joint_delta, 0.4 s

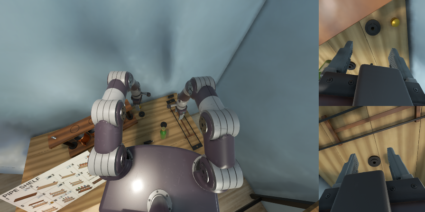R joints -12 51 31 76 -1 22 81, 472 -104 154, 0 -1 -100, -93 -37 1, 63. L joints 4 57 26 66 1 32 83, 525 221 165, -1 -1 -100, 100 -4 -1, 78. Torso joints 887. Base. Camera 14 7 970, 54 5 -84, 9 -100 0

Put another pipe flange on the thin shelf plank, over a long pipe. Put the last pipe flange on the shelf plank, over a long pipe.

R383580501445511470513510 L498593498437490462510500 B500500500
